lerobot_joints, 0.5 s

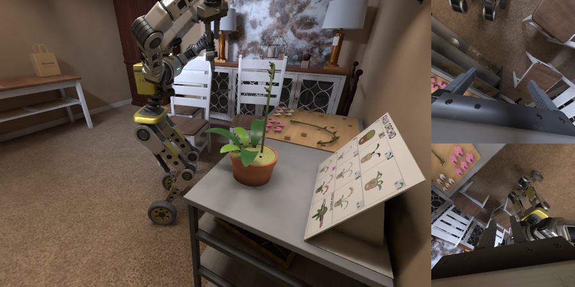R joints 162 55 -124 76 -30 115 80, 332 -304 1247, -3 45 -89, -72 -63 -29, 30. L joints 126 75 -89 130 -66 106 -121, 301 279 1046, 14 0 -99, 0 100 0, 110. Torso joints 331. Base. Camera 387 -1235 1244, -4 88 -46, 100 5 0
{"right_j1.pos": 161.8, "right_j2.pos": 54.7, "right_j3.pos": -124.2, "right_j4.pos": 76.2, "right_j5.pos": -30.1, "right_j6.pos": 115.1, "right_j7.pos": 80.2, "right_grip.pos": 27, "left_j1.pos": 126.0, "left_j2.pos": 74.7, "left_j3.pos": -89.0, "left_j4.pos": 129.7, "left_j5.pos": -65.6, "left_j6.pos": 106.3, "left_j7.pos": -121.3, "left_grip.pos": 100, "t1.pos": 330.7, "forward.pos": 0.0, "left.pos": 0.0, "turn_left.pos": 0.0}

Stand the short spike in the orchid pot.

{"right_j1.pos": 161.8, "right_j2.pos": 54.6, "right_j3.pos": -124.1, "right_j4.pos": 76.4, "right_j5.pos": -30.1, "right_j6.pos": 115.1, "right_j7.pos": 80.4, "right_grip.pos": 27, "left_j1.pos": 126.1, "left_j2.pos": 75.0, "left_j3.pos": -88.8, "left_j4.pos": 130.0, "left_j5.pos": -65.4, "left_j6.pos": 106.5, "left_j7.pos": -121.2, "left_grip.pos": 100, "t1.pos": 330.7, "forward.pos": 93.1, "left.pos": 11.2, "turn_left.pos": 14.0}
